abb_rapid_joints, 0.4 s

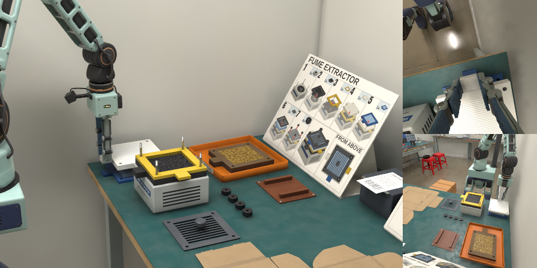R joints -54 26 -21 120 16 36 22, 364 244 66, 0 0 -100, -2 100 0, 31. Torso joints 326. Base. Camera -48 -1366 806, 37 85 -38, 92 -39 1
MoveAbsJ [-53.8,26.2,-20.7,120.0,15.6,36.0,21.5], vmax, fine, tool0;
g_MoveTo 30.8;
Set_torso [325.5];
Set_base [0.0,0.0,0.0];

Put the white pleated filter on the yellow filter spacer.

MoveAbsJ [-56.1,16.5,-25.2,115.1,9.6,50.2,29.1], vmax, fine, tool0;
g_MoveTo 19.9;
Set_base [-0.1,-0.1,0.0];
